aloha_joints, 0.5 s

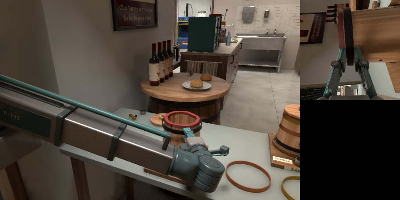R joints 75 72 126 126 82 -103 -19, 428 -542 164, 87 50 -6, -5 -3 -100, 16. Torso joints 702. Base. Camera -225 -718 557, 84 42 -36, 44 -90 -2
[1.302, 1.265, 0.126, 0.126, 1.433, -1.792, -0.331, 0.16, 0.702, 0.000, 0.000, 0.000]

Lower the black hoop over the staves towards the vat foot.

[1.301, 1.180, 0.138, 0.138, 1.414, -1.780, -0.417, 0.00, 0.702, 0.000, 0.000, 0.000]
